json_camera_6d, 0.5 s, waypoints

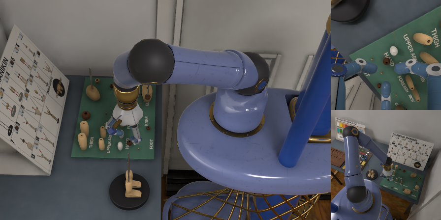R -118 79 1382, -4 66 75, -53 -65 54, 35, tips 0 -25 133, 22 13 133, -22 13 132. Base. Camera 1160, 5 -66 -75
{"arm": {"position": [-0.118, 0.079, 1.382], "rotation": [-0.847, 0.379, -0.374, -0.531, -0.649, 0.545], "gripper": 0.035, "thumb": [0.000, -0.025, 0.133], "index": [0.022, 0.013, 0.133], "middle": [-0.022, 0.013, 0.132]}, "base": [0.000, 0.000, 0.000]}

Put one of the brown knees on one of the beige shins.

{"arm": {"position": [-0.120, 0.098, 1.411], "rotation": [-0.846, 0.378, -0.376, -0.532, -0.650, 0.543], "gripper": 0.035, "thumb": [0.000, -0.025, 0.133], "index": [0.022, 0.013, 0.133], "middle": [-0.022, 0.013, 0.132]}, "base": [0.000, 0.000, 0.000]}
